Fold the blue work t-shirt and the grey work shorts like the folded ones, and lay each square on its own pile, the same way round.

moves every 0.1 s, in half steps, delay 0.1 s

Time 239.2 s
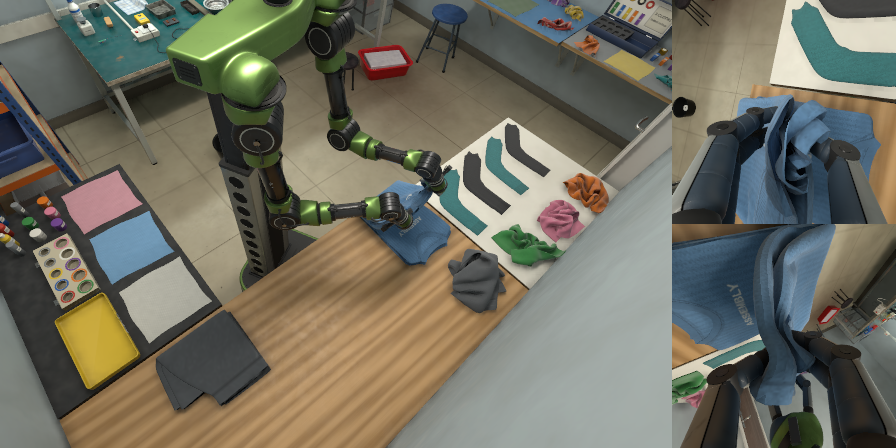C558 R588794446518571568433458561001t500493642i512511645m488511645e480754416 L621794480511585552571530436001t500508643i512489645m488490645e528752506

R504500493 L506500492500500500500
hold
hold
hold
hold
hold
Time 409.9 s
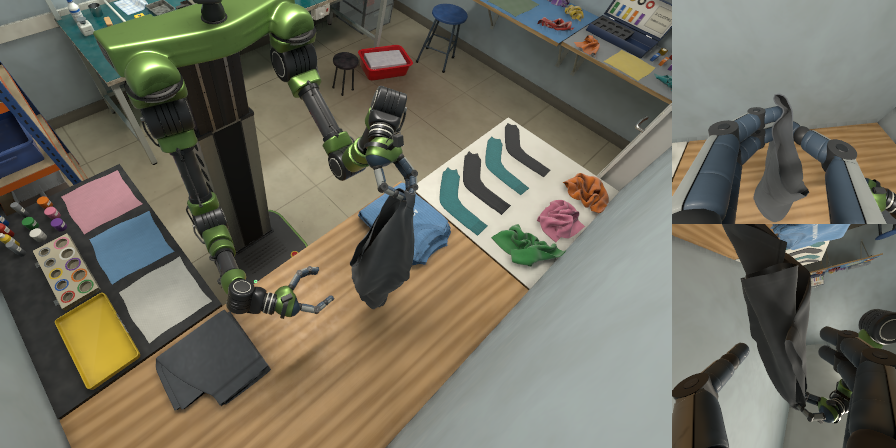C558 R513758353584507553448489585077t500452646i512547647m488546647e416771413 L557674376545540420413500451000t500503641i512491645m488491645e529732454

R541464497507462496500t500507500i500493500m500494500
R537466498507464496500t500497500i500501500m500502500
R535470498505468496500t500498500m500501500
R529476500504474499500i500502500
R523480500502480499500
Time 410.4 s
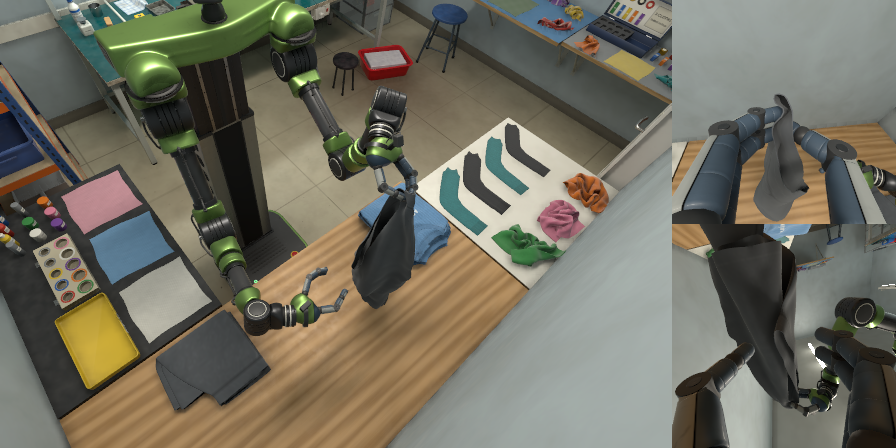C558 R521752353567502574426486566068t500457646i512542647m488542646e427759397 L557675376545540420413500451000t500503641i512491645m488491645e529732454

R515484502502486499500
hold
R503494503500496500500
R501496502500498500500
hold
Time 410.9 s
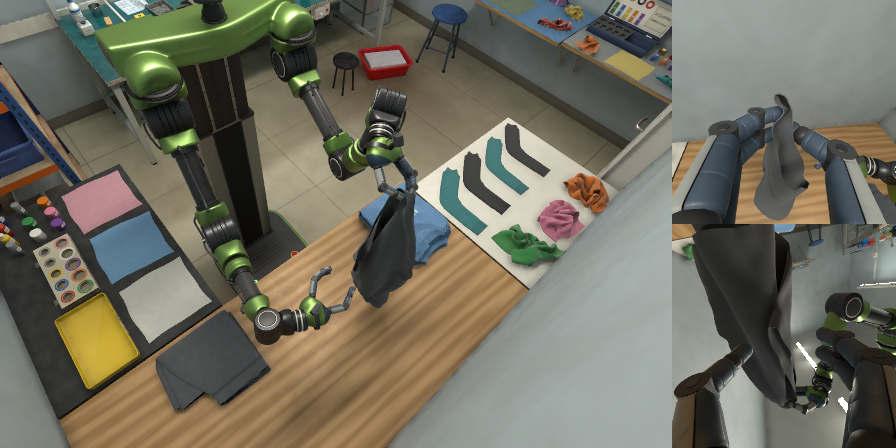C558 R524749352559500581420486558070t500456646i512543647m488543647e432752392 L557674376545540420413500451000t500503641i512491645m488491645e529732454

hold
hold
R500498506
R503498510m500499500
R506498515t500501500i500499500
R511498518t500500499i500499500
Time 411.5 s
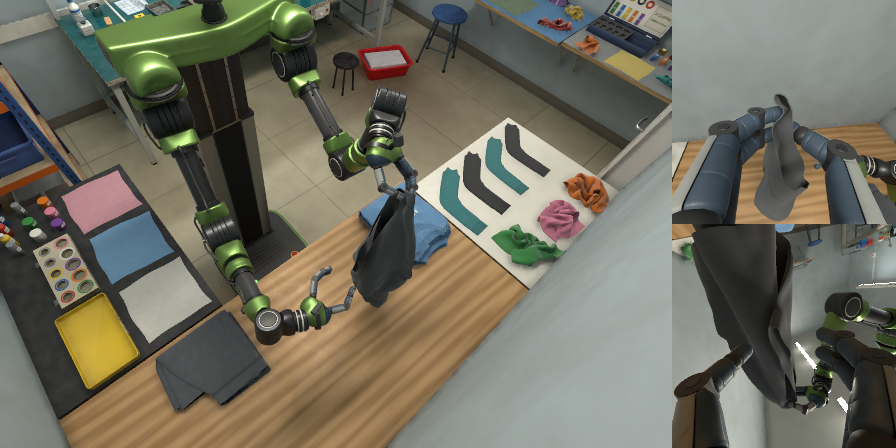C558 R525749353558500581420486558070t500456646i512543647m488543647e432752392 L557674376545540420413500451000t500503641i512491645m488491645e529732454

R515496523t500504500i500497500m500497500
R520496527t500503500m500498500
R521496529t500505500i500497500m500496500
R521496531t500501500m500498500
R521496531t500503500i500497500m500497500
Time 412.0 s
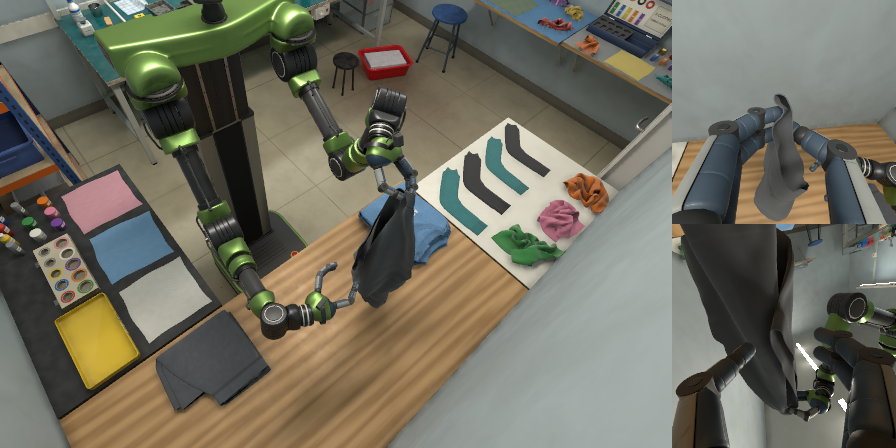C558 R528749357558500581420486558063t500460645i512540647m488540647e433753394 L557674376545540420413500451000t500503641i512491645m488491645e529732454

R521498531t500501500i500499500m500499500
R521498531i500499500
R523496531t500501500
R523496531i500498500m500499500
R521496529i500499500
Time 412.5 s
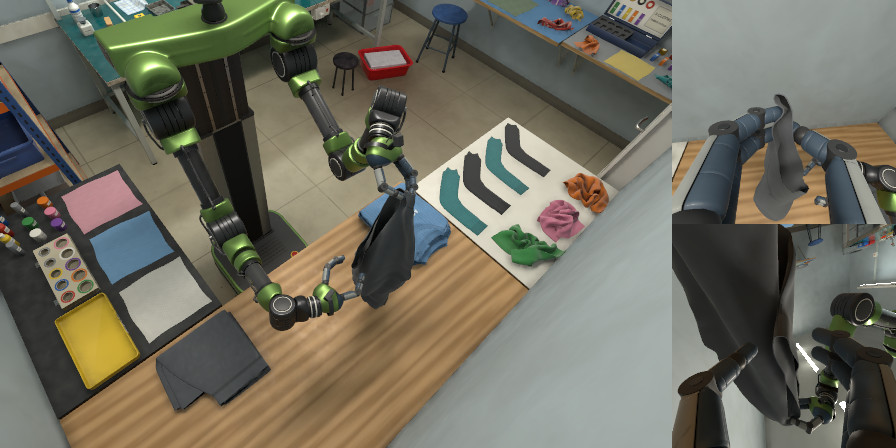C558 R533748363558500581420486558060t500461645i512538647m488538647e435755397 L557674376545540420413500451000t500503641i512491645m488491645e529732454

R518496528t500504500i500497500m500497500
R515496523t500501500i500499500m500499500
R511498518i500499500m500499500
R508498512
Rt500499500
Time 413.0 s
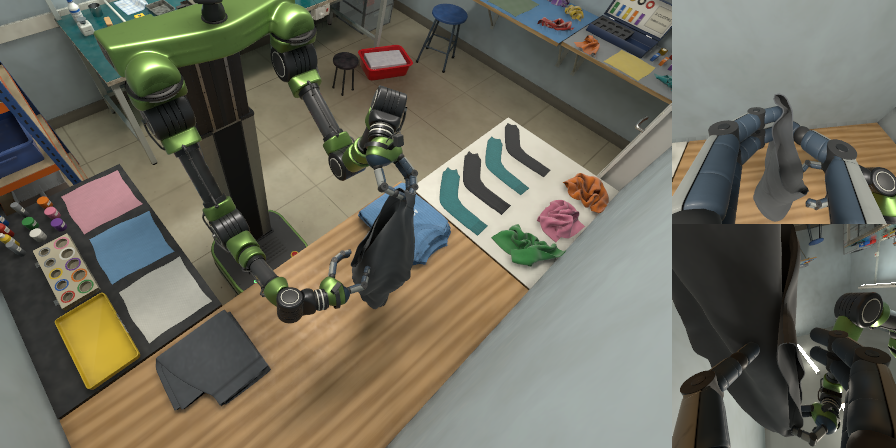C558 R538748368558500581420486558056t500464645i512537647m488536647e437756400 L557674376545540420413500451000t500503641i512491645m488491645e529732454

R499498504
hold
hold
hold
hold
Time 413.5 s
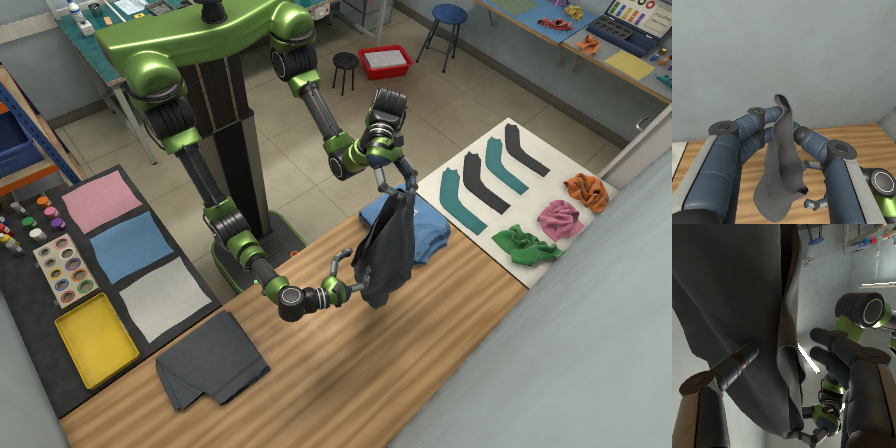C558 R538748368558500581420486558056t500463645i512537647m488536647e437756400 L557674376545540420413500451000t500503641i512491645m488491645e529732454

hold
hold
hold
hold
hold
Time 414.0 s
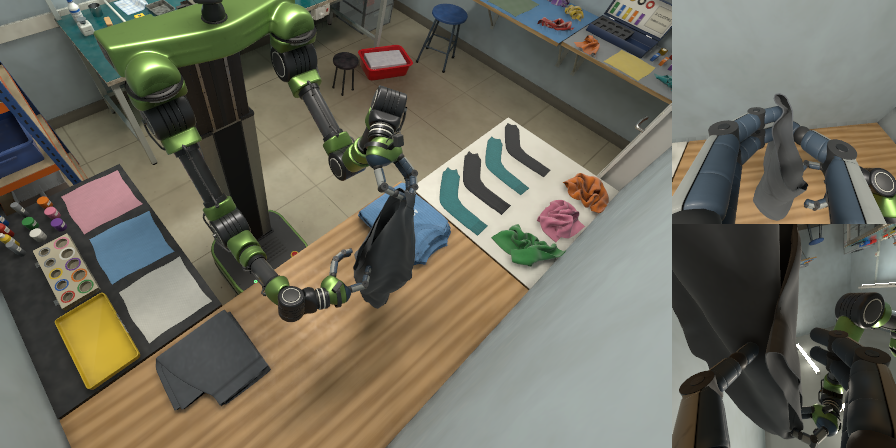C558 R538748368558500581420486558056t500463645i512537647m488536647e437756400 L557674376545540420413500451000t500503641i512491645m488491645e529732454

hold
hold
hold
hold
hold
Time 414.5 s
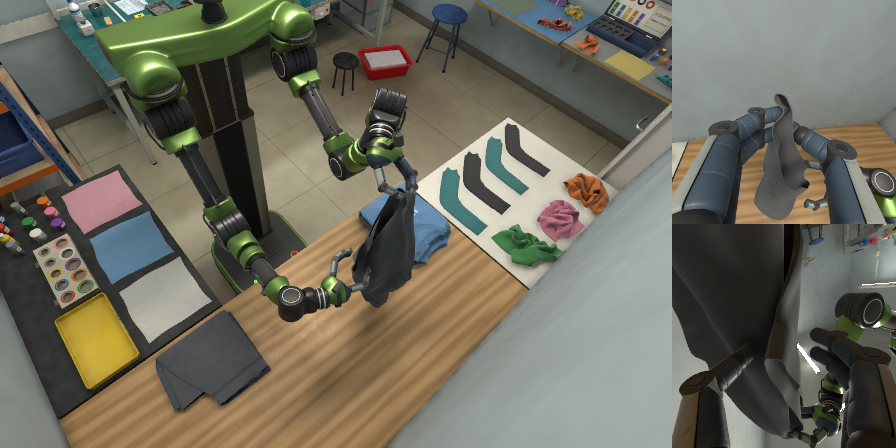C558 R538748368558500581420486558056t500463645i512537647m488536647e437756400 L557674376545540420413500451000t500503641i512491645m488491645e529732454

hold
hold
hold
hold
hold
hold
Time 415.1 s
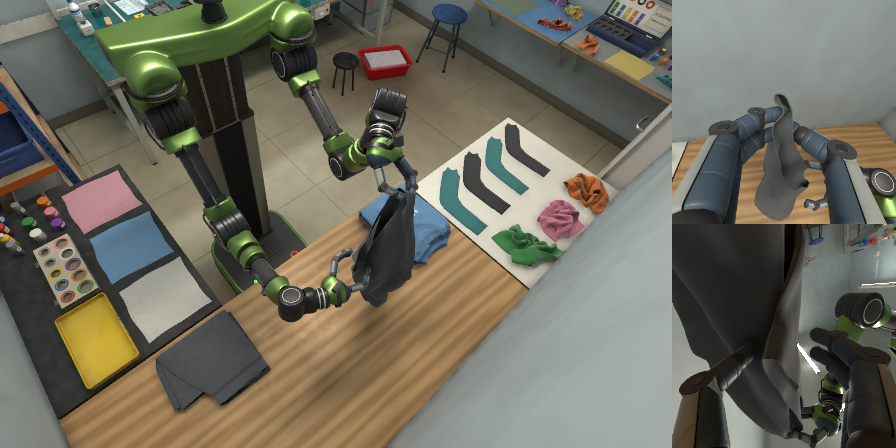C558 R538748368558500581420486558056t500463645i512537647m488536647e437756400 L557674376545540420413500451000t500503641i512491645m488491645e529732454

hold
hold
hold
hold
hold
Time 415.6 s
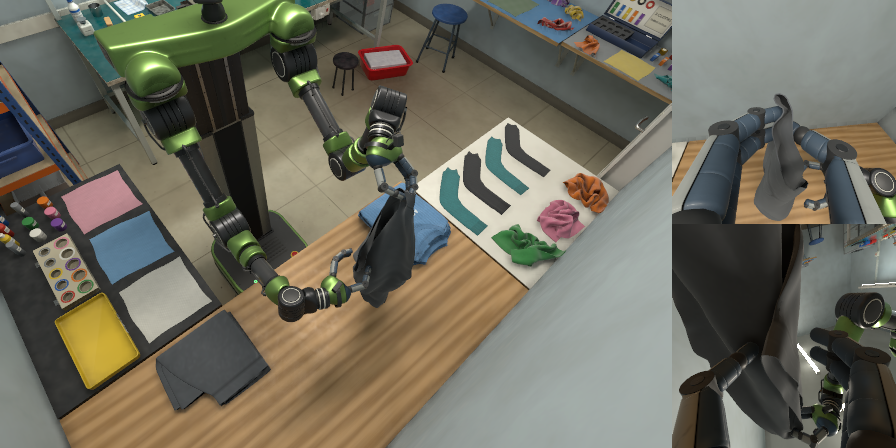C558 R538748368558500581420486558056t500463645i512537647m488536647e437756400 L557674376545540420413500451000t500503641i512491645m488491645e529732454

hold
hold
hold
hold
hold
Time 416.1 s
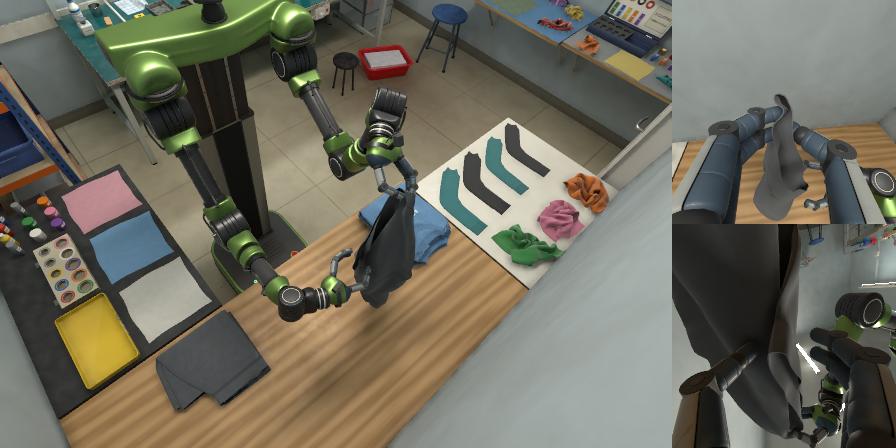C558 R538748368558500581420486558056t500463645i512537647m488536647e437756400 L557674376545540420413500451000t500503641i512491645m488491645e529732454

hold
hold
hold
hold
hold
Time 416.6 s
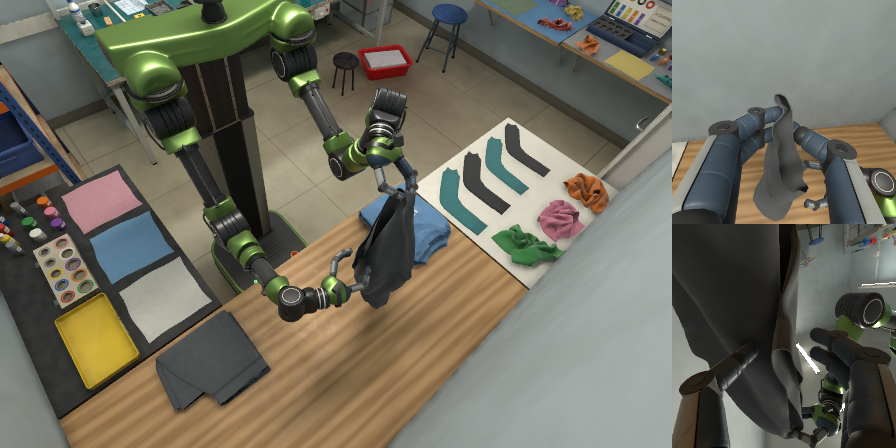C558 R538748368558500581420486558056t500463645i512537647m488536647e437756400 L557674376545540420413500451000t500503641i512491645m488491645e529732454

hold
hold
hold
hold
hold
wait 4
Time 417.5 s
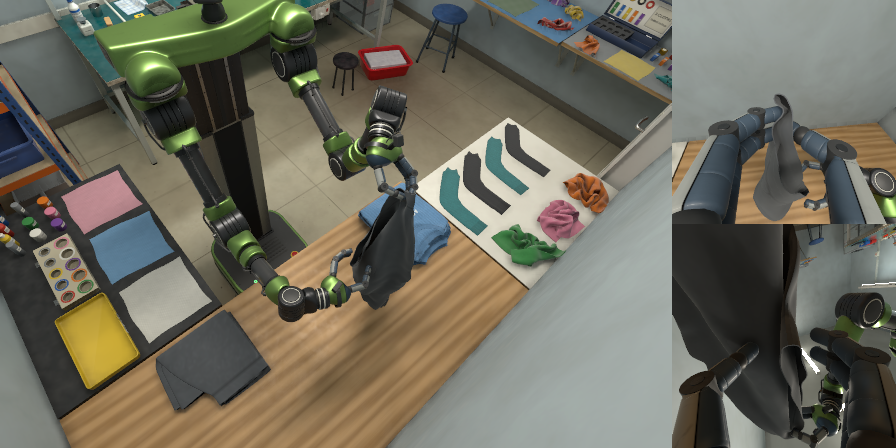C558 R538748368558500581420486558056t500463645i512537647m488536647e437756400 L557674376545540420413500451000t500503641i512491645m488491645e529732454

hold
Rt500502500i500498500m500498500
Rt500509499i500493499m500493499
Rt500503500i500498500m500498500
Rt500510498i500492499m500492499
Rt500501500i500499500m500499500
Rt500505499i500495499m500496499
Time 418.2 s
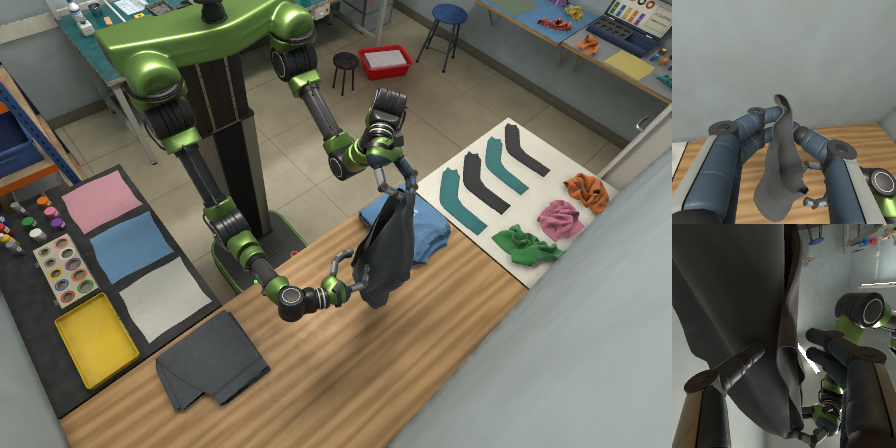C558 R538748368558500581420486558042t500471644i512530646m488530646e437756400 L557674376545540420413500451000t500503641i512491645m488491645e529732454

Rt500500501i500498500m500498500
Rt500503500i500497500m500497500
Rt500510498i500492499m500492499
Rt500501500i500499500m500500501
Rt500506499i500495500m500495500
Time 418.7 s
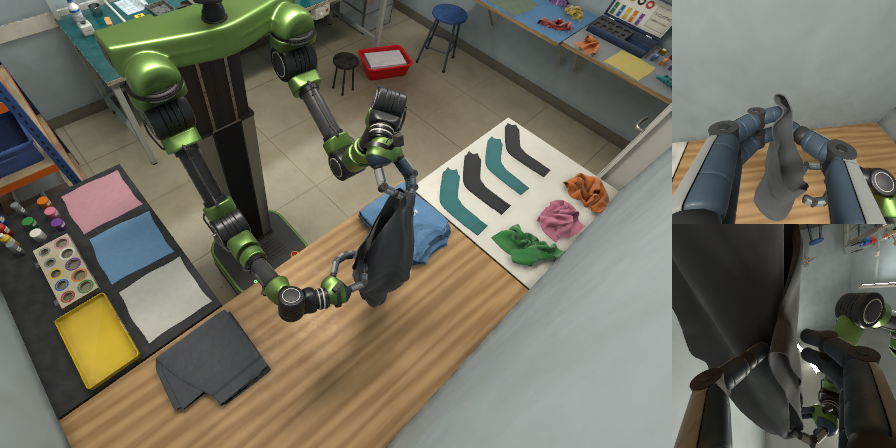C558 R538748368558500581420486558030t500477644i512524646m488525645e437756400 L557674376545540420413500451000t500503641i512491645m488491645e529732454

Rt500499501i500500501m500500501
Rt500506499i500495499m500495499
Rt500498501i500500501m500500501
Rt500507499i500494499m500493499
Rt500498502i500499501m500499501
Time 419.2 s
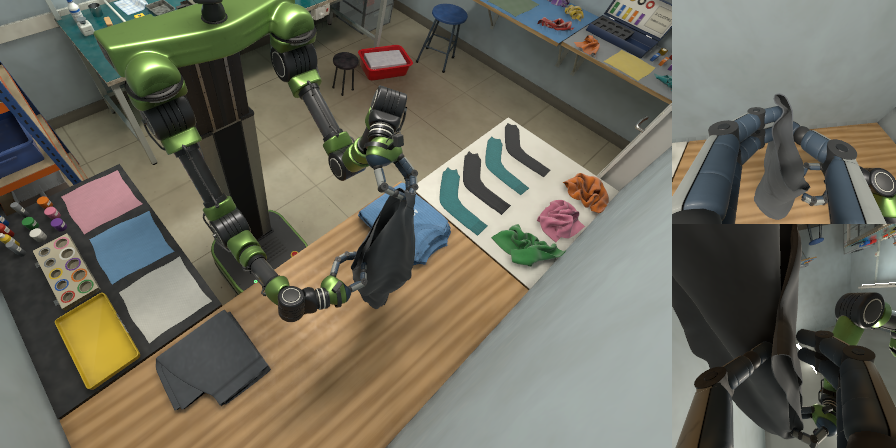C558 R538748368558500581420486558026t500479644i512522646m488522646e437756400 L557674376545540420413500451000t500503641i512491645m488491645e529732454

Rt500499501m500499500
Rt500507498i500493499m500493499
Rt500516494i500487496m500487496
Rt500516493i500487495m500487495
Rt500514494i500488496m500488496
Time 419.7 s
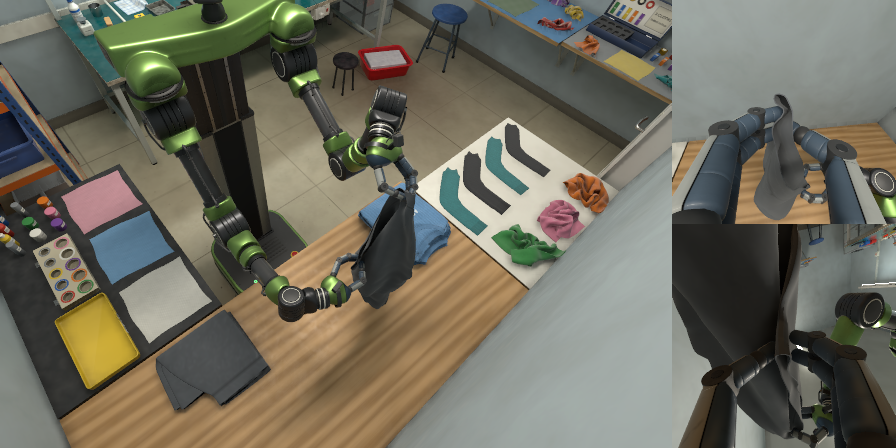C558 R538748368558500581420486558004t500491641i512512644m488512644e437756400 L557674376545540420413500451000t500503641i512491645m488491645e529732454

Rt500507498i500493498m500493498
Rt500510496i500490497m500491497
Rt500511495i500490496m500490496
Rt500513494i500488496m500489496
Rm500488496
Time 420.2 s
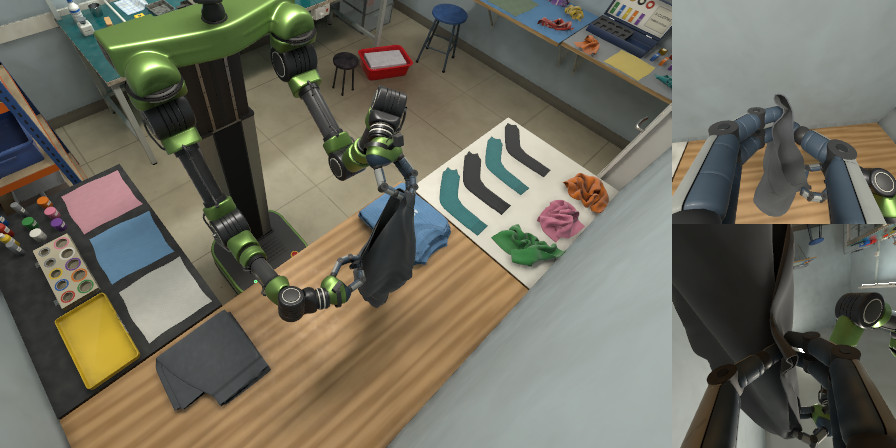C558 R538748368558500581420486558000t500494641i512508644m488508643e437756400 L557674376545540420413500451000t500503641i512491645m488491645e529732454

Ri500488495m500488495
Rt500514493i500487495m500488495
Rm500488495
Ri500487494
Rt500515492m500487494
hold
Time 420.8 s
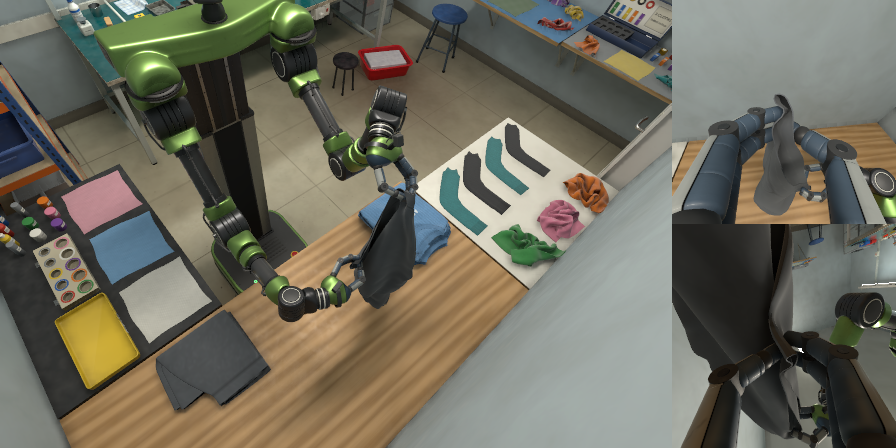C558 R538748368558500581420486558000t500494641i512508645m488508644e437756400 L557674376545540420413500451000t500503641i512491645m488491645e529732454

hold
hold
hold
hold
hold
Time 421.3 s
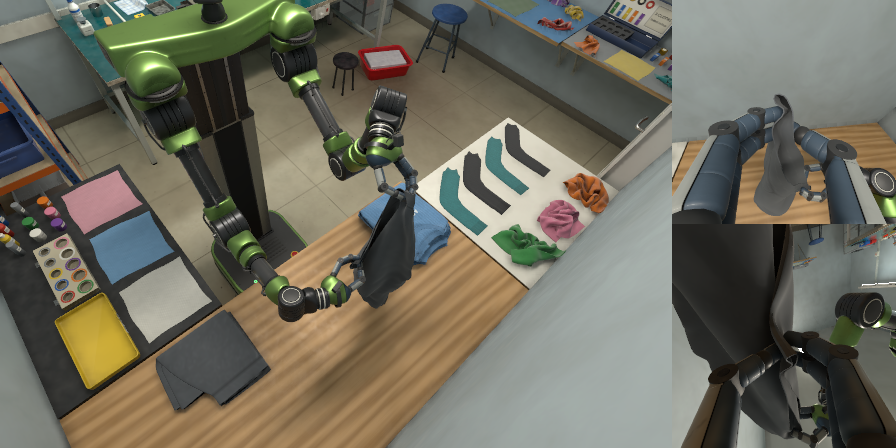C558 R538748368558500581420486558000t500494641i512508645m488507644e437756400 L557674376545540420413500451000t500503641i512491645m488491645e529732454

hold
hold
hold
hold
hold
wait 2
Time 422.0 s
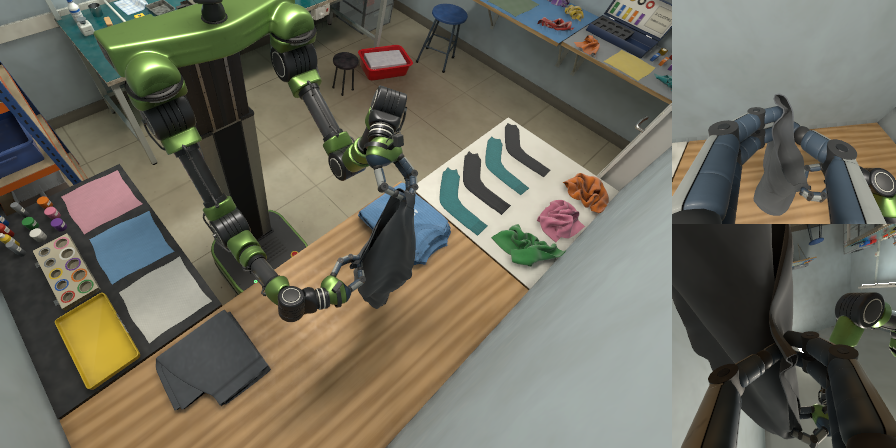C558 R538748368558500581420486558000t500494641i512508645m488507644e437756400 L557674376545540420413500451000t500503641i512491645m488491645e529732454

hold
hold
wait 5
R498498501498500501500 L499498502501498502500
hold
R498496499496502501500 L501498502501498502500
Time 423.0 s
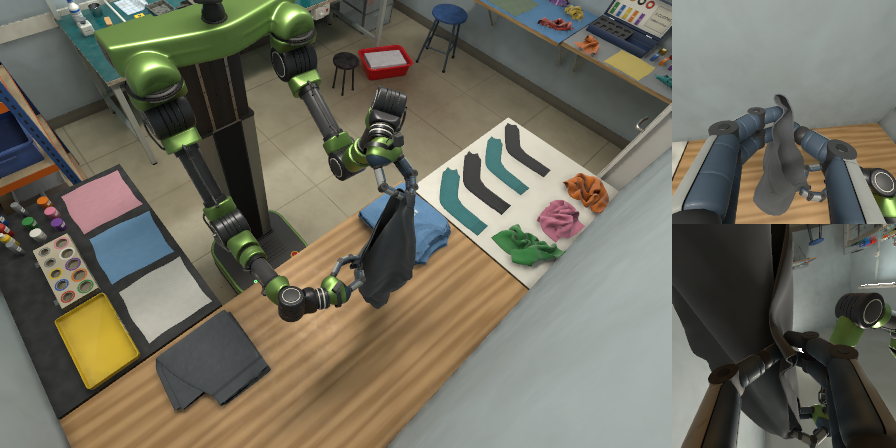C558 R538748368558501581420486558000t500494641i512508645m488507644e437756400 L557675376545541421413500450000t500503641i512491645m488491645e529732454

R495496497496502501500 L501498502499498502500
R495496497494502502500 L503498503499496504500
R495496495494502502500 L503500503499494504500
R496496495493502504500 L503500503500494506500
R496494493493504504500 L502500501500494506500
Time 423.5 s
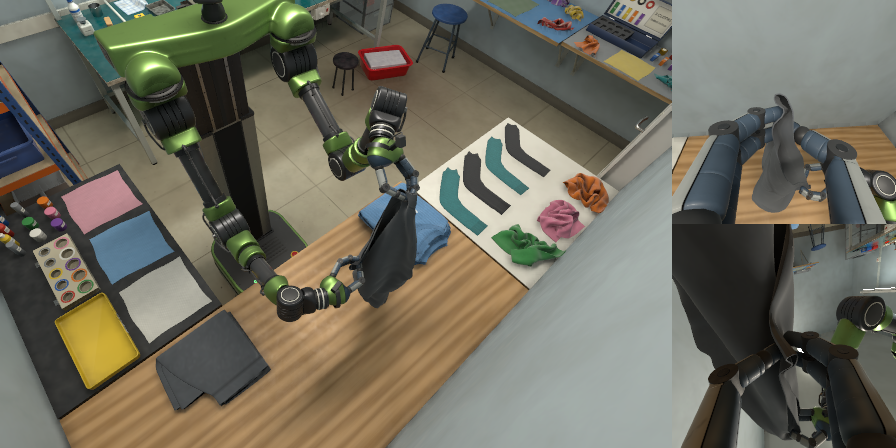C558 R538748367559504580421487559000t500494641i512508645m488507644e437756400 L558675376546542422415497448000t500503641i512491645m488491645e529732454

R495494491493504504500 L505500503500494506500
R493494490491504505500 L507502502500492506500
R493494490491504505500 L507502502498490507500
R492492488489504505500 L507504502498490509500
R492492486489504505500 L507504502498490509500
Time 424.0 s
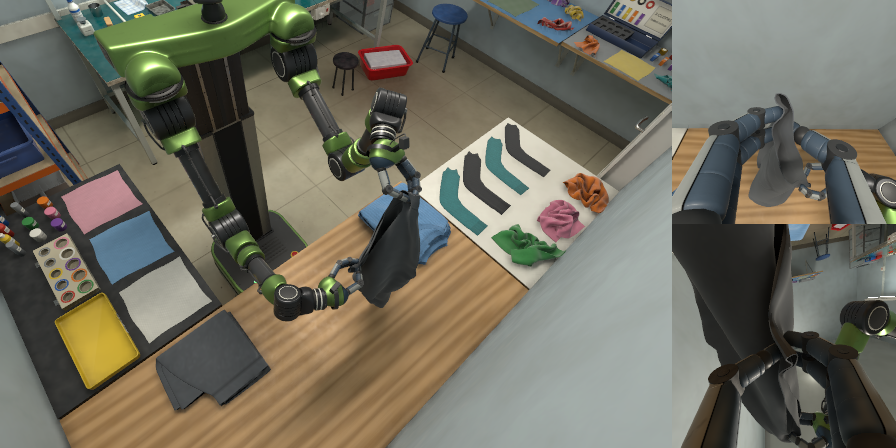C558 R537747364561511578423488562000t500494641i512508645m488507644e436756399 L560676375548544424418493443000t500503641i512491645m488491645e529732454

R491490484487506506500 L509504502499490511500
R491492484487506506500 L509506502499488511500
R491490484485506506500 L511506503499488511500
R491490482485506506500 L511506503497488511500
R490488480483508507500 L513508502497486511500
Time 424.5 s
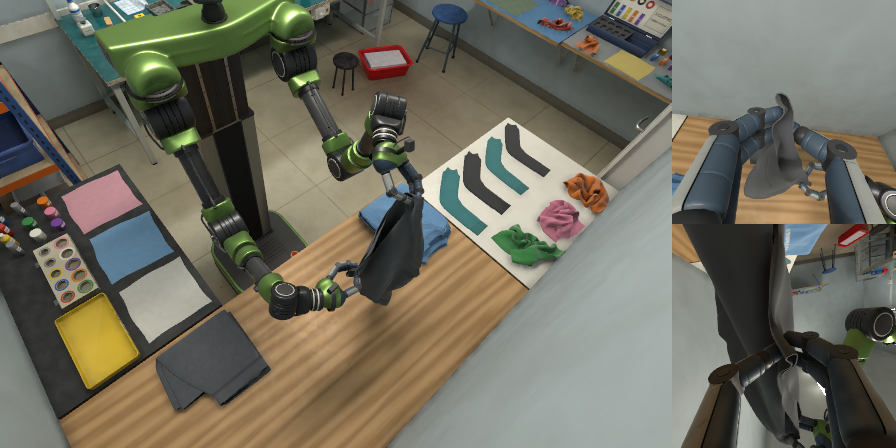C558 R535746360564521574426490566000t500494641i512508645m488507644e436755398 L562678375551548428424486437000t500503641i512491645m488491645e528733454

R490488478483508507500 L513508502497486511500
R490486478481510507500 L513510502498486513500
R489486476481510507500 L516510504498484513500
R487484477481510507500 L516512504496484514500
R487484475481510507500 L518514503496484514500
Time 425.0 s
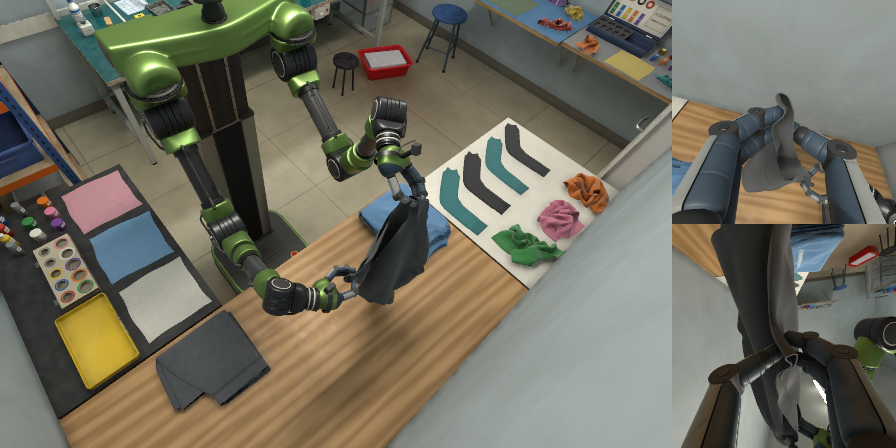C558 R534744355567534566431495572000t500494641i512508645m488507644e436754397 L566680375553551433433478429000t500503641i512491645m488491645e528734454

R486482473479512508500 L518516503496484514500
R488482472479512508500 L518516503498482513500
R488480472479512506500 L518516503497482511500
R488480474479512506500 L516518504495484512500
R488480474479512506500 L516518504495484512500
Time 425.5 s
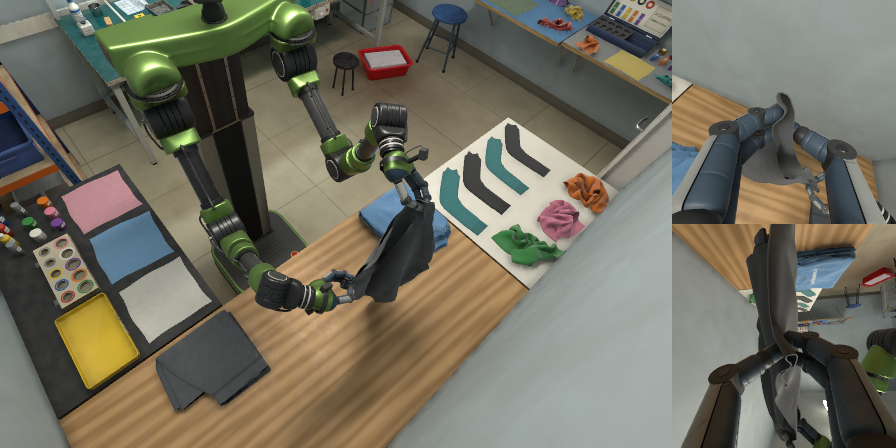C558 R531741348570546555437503578000t500494641i512508645m488507644e436753395 L570684375556555439444470422000t500503641i512491645m488491645e527735455

R488478474479512506500 L516520504495484512500i500515493
R488478474479512506500 L518518503495484512500
R488476474479514506500 L515520502495484512500
R489476476479514506500 L515522502495484512500
R491476476481514505500 L515522502495484510500
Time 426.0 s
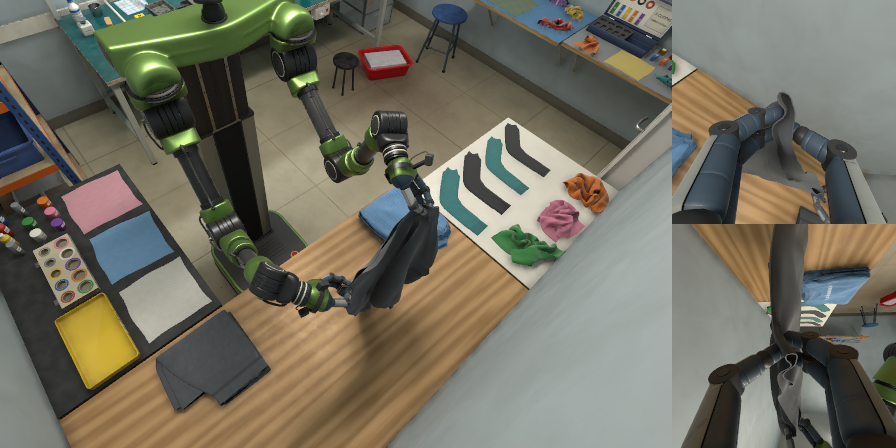C558 R529737342572557540444512582000t500494641i512508645m488507644e436752394 L574689375558559443457463418000t500503641i512491645m488491645e526738456

R491476476480512504500 L515524502493486510500
R491476476480514504500 L515522502493486510500
R491474476478514504500 L515524502493486510500
R491474477478514504500 L513524502494486508500
R491474477478514504500 L513524501494486508500
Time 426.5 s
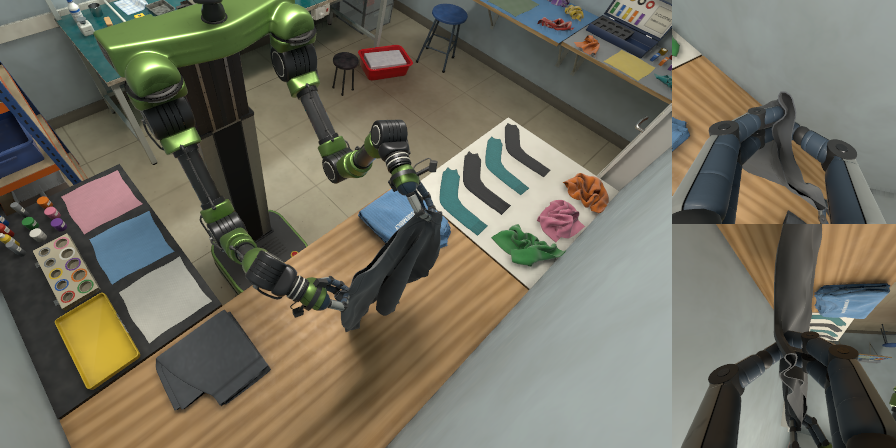C558 R527732335573564524452523585000t500495641i512508645m488507644e437752394 L577695375559561447469456416000t500503641i512491645m488491645e524741457

R492474479480514504500 L511524501494486508500
R494474479480516504500 L510524499492486509500
R494474479480516504500 L510526499492486509500
R496474478480516502500 L512524499494486508500
R496474480480514502500 L510524497493486506500
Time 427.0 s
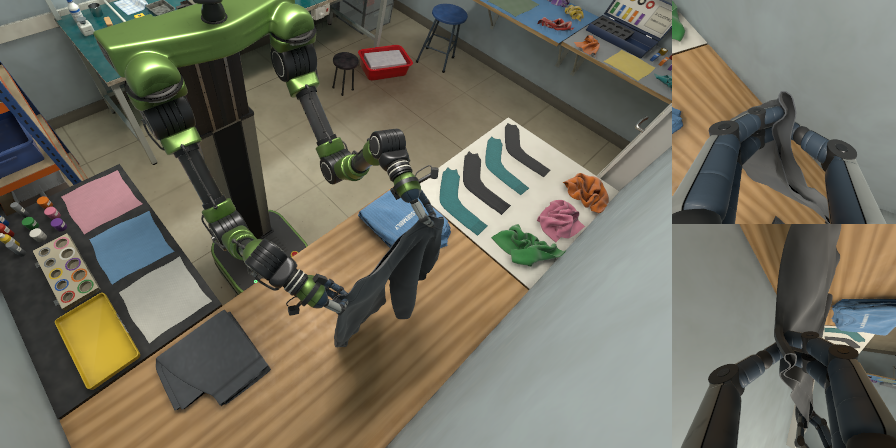C558 R526728330572569506461534585000t500495641i512508645m488507644e438751394 L580701374560562450481451415000t500503641i512491645m488491645e522744459

R497476482480514502500 L510524497493488506500
R497476482480514504500 L508524498493488506500
R497478482482514503500 L508520498493488506500
R498478484482514501500 L508520498493490504500
R498478486484514501500 L507518496493490504500
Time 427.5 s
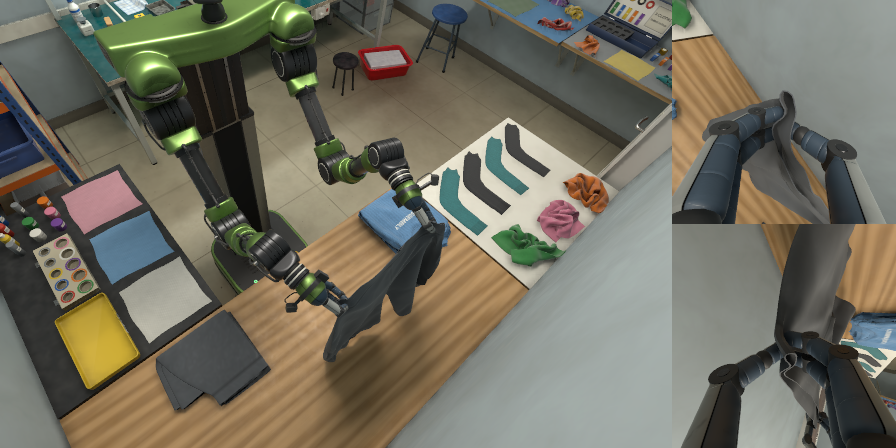C558 R525723325570570489469545583000t500495641i512508645m488507644e440751395 L583706373562563453491446416000t500503641i512491645m488491645e520747460

R497482488484512501500 L505518496493490504500
R497482488485512500500 L503516497493492504500
R497484488485512500500 L503516497495492504500
R499484490487512499500 L503514497494494502500
R499486490488510501500 L504512499494494502500
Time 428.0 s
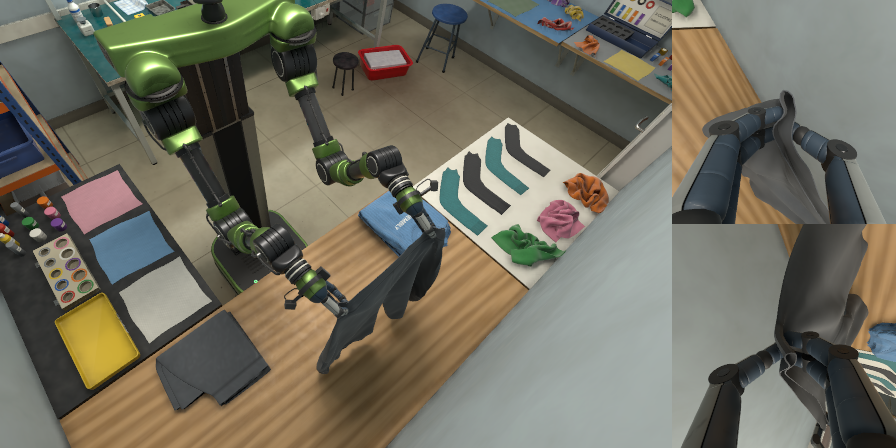C558 R525719321569568475476554580000t500495641i512508645m488507644e442751397 L584710371562563454498442418000t500503641i512491645m488491645e518749461

R500486492488510501500 L504512499494494502500
R498488492488508501500 L504510499496494501500
R498488492490508501500 L504510499496494501500
R496490493492508500500 L502508499496496501500
R498490494492508500500 L502506501496496501500
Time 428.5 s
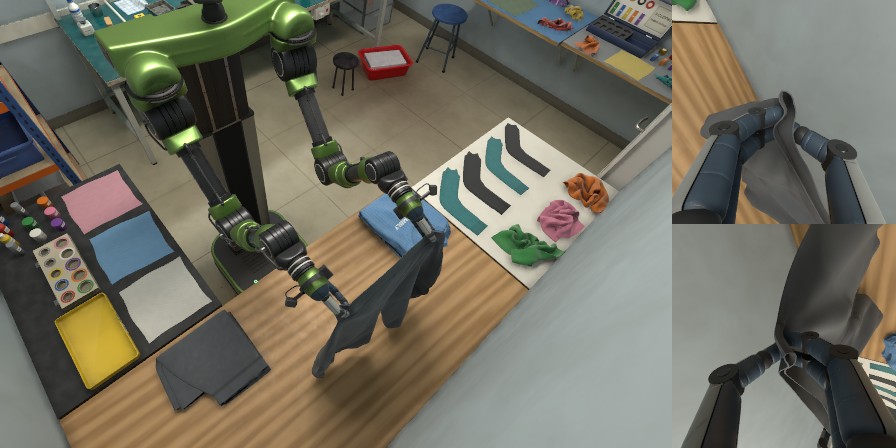C558 R526717319566566465480560577000t500495641i512508645m488507644e443751398 L585713370564563455503440420000t500503641i512491645m488491645e517750462

R498490494492506500500 L503506503498496501500
R497492497494506500500 L505504503498496501500
R497492497494504500500 L503504503
R495494497496504499500 L503502503498498501500
R495494495496504499500 L503502503498498501500
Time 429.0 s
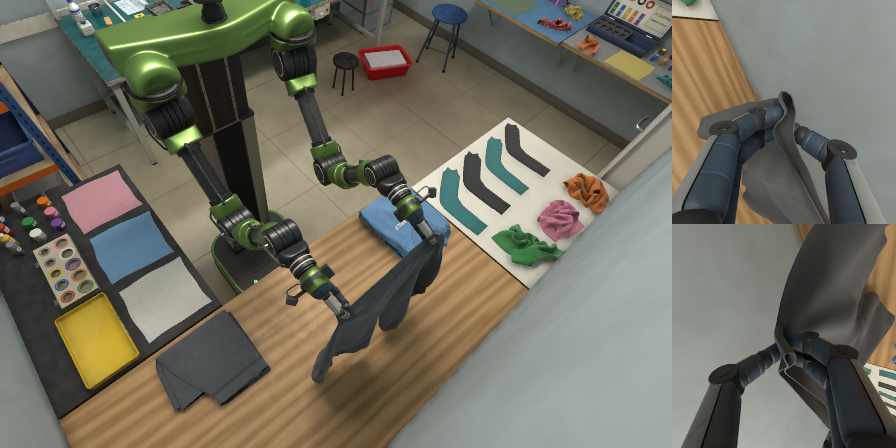C558 R526716318565565459483564575000t500495641i512508645m488508644e444751399 L585715369564562455505438421000t500503641i512491645m488491645e516751462

R495494497
L501500504
R496496499498502501500
hold
L502498506
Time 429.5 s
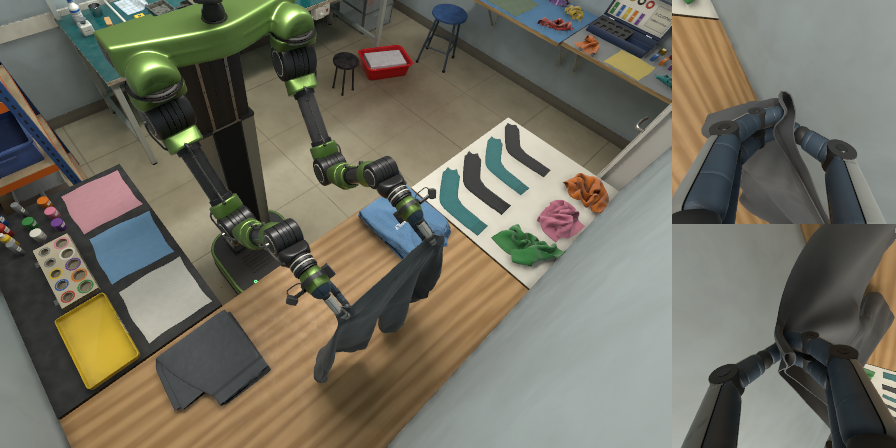C558 R526715317564564457484565574000t500495641i512508645m488508644e444751399 L585715369564562455506438422000t500503641i512491645m488491645e516751462

hold
hold
hold
hold
hold
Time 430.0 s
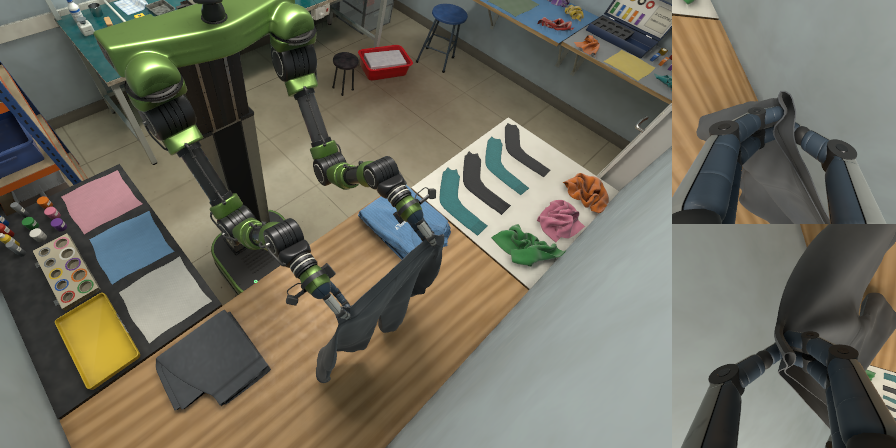C558 R526715317564564457484565574000t500495641i512508645m488508644e444751399 L585716369564562455506438422000t500503641i512491645m488491645e516751462

hold
hold
hold
hold
hold
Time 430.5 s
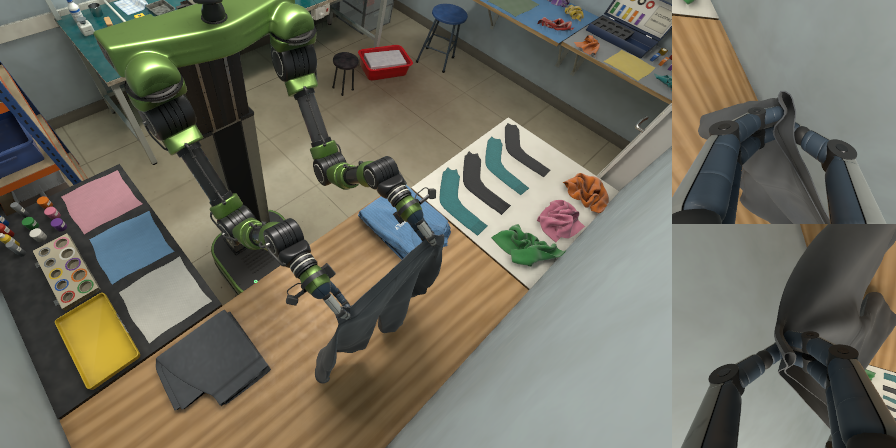C558 R526715317564564457484565574000t500495641i512508645m488508644e444751399 L585716369564562455506438422000t500503641i512491645m488491645e516751462

hold
hold
hold
hold
hold
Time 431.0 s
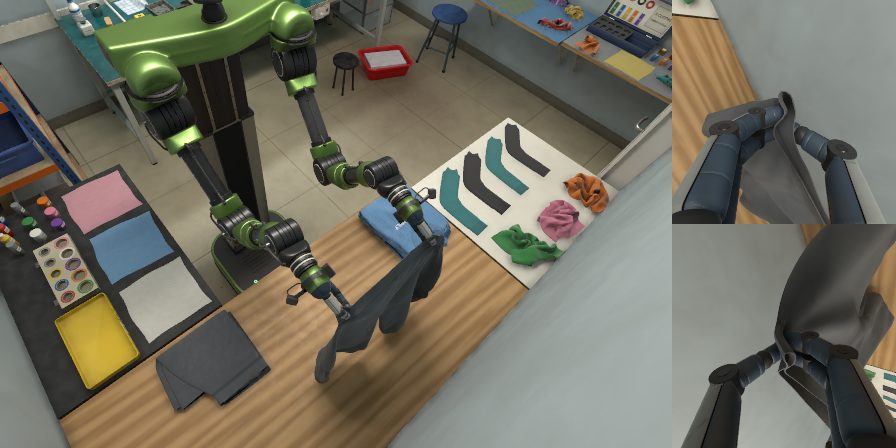C558 R526715317564564457484565574000t500495641i512508645m488508644e444751399 L585716369564562455506438422000t500503641i512491645m488491645e516751462

hold
hold
hold
hold
hold
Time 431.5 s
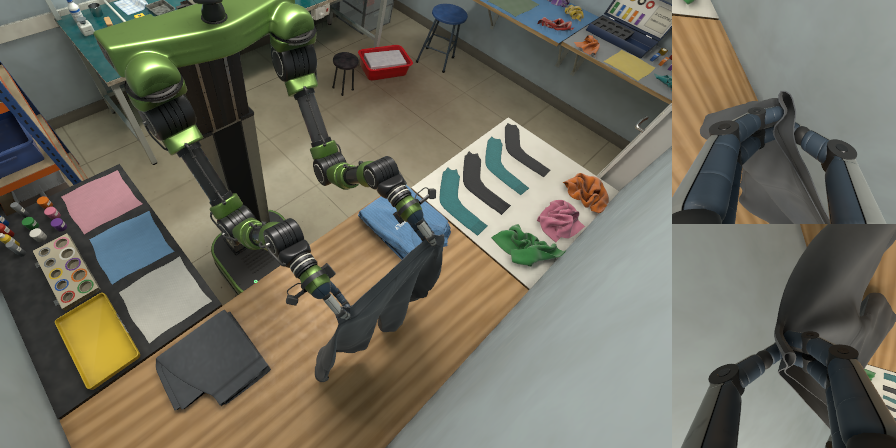C558 R526715317564564457484565574000t500495641i512508645m488508644e444751399 L585716369564562455506438422000t500503641i512491645m488491645e516751462

hold
hold
hold
hold
hold
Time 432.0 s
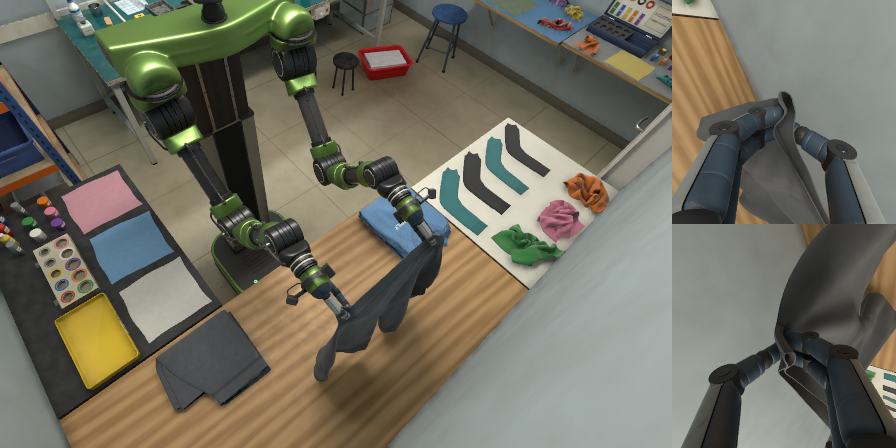C558 R526715317564564457484565574000t500495641i512508645m488508644e444751399 L585716369564562455506438422000t500503641i512491645m488491645e516751462

hold
hold
hold
hold
hold
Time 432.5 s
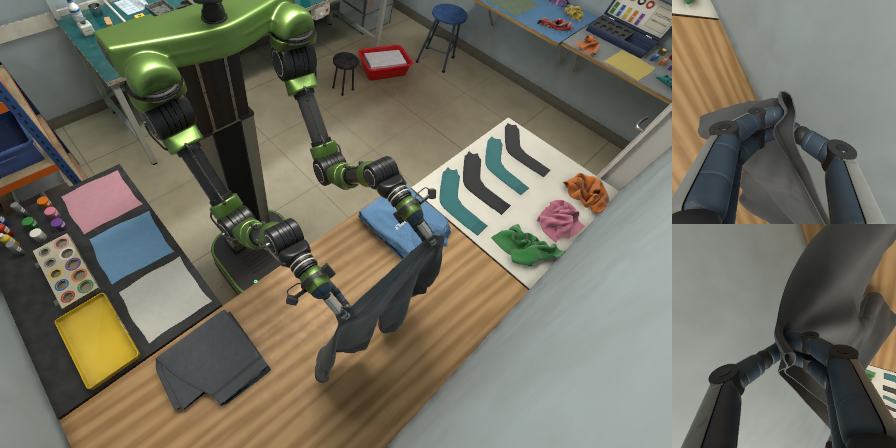C558 R526715317564564457484565574000t500495641i512508645m488508644e444751399 L585716369564562455506438422000t500503641i512491645m488491645e516751462

hold
hold
hold
hold
hold
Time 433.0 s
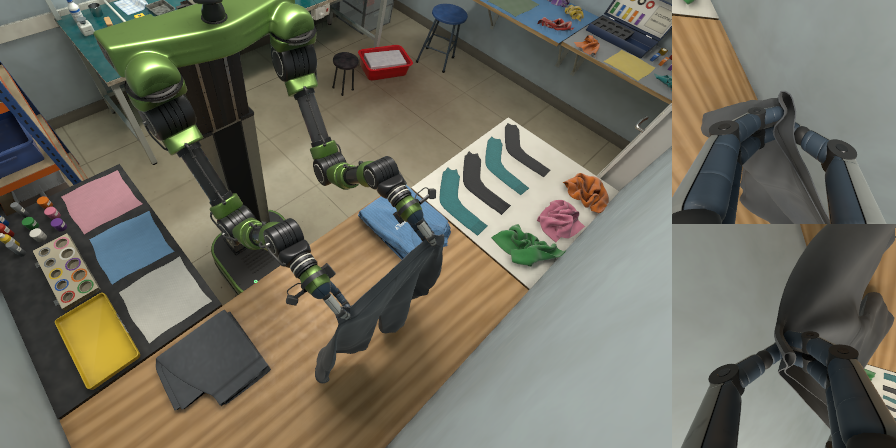C558 R526715317564564457484565574000t500495641i512508645m488508644e444751399 L585716369564562455506438422000t500503641i512491645m488491645e516751462

hold
hold
hold
hold
hold
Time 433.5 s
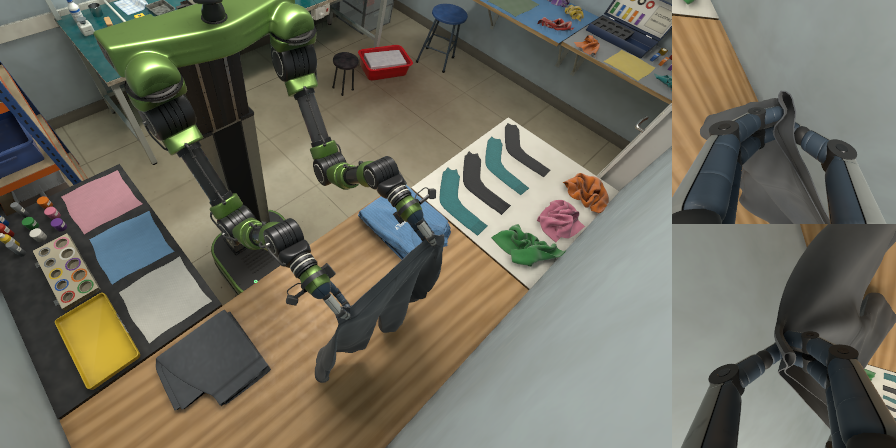C558 R526715317564564457484565574000t500495641i512508645m488508644e444751399 L585716369564562455506438422000t500503641i512491645m488491645e516751462

hold
hold
hold
hold
hold
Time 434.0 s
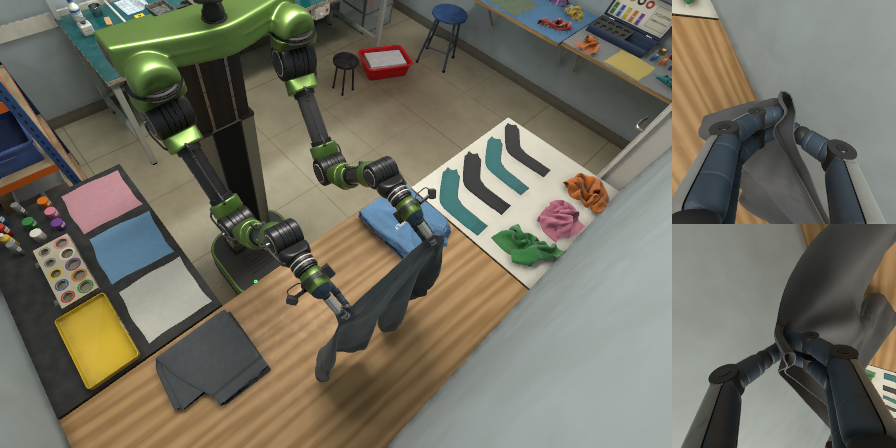C558 R526715317564564457484565574000t500495641i512508645m488508644e444751399 L585716369564562455506438422000t500503641i512491645m488491645e516751462

hold
hold
hold
hold
hold
